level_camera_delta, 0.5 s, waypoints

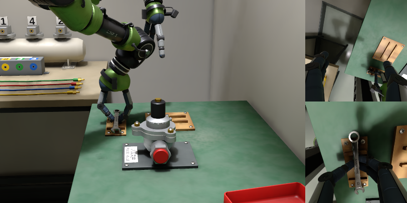R -111 434 1147, 0 100 0, 100 0 7, 7, tips 0 -12 144, 12 13 146, -12 12 146. L 6 265 1348, 0 100 0, 32 0 -95, 126, tips 0 75 145, 12 -73 147, -12 -74 147. Base. Camera 457, 0 32 95, 100 0 0

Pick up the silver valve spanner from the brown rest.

R500494500500500500493t500524486i500478490m500480490 L500500500t500500500i500500500m500500500
